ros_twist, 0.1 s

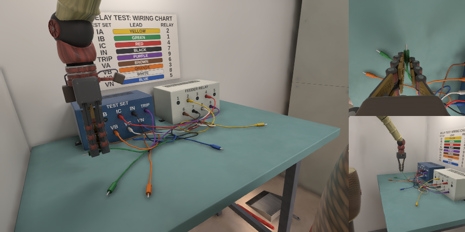R 620 233 90, 0 0 -100, 99 -14 0, 11. Base. Camera 138 338 309, 76 -56 -32, -61 -79 -7

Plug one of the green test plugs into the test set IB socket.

twist: {linear: {x: 0.077, y: -0.055, z: 0.084}, angular: {x: 0.00, y: 0.02, z: -1.32}}
gripper: {position: 0.000}
cmd_vel: {linear: {x: 0.000, y: 0.000}, angular: {z: 0.00}}
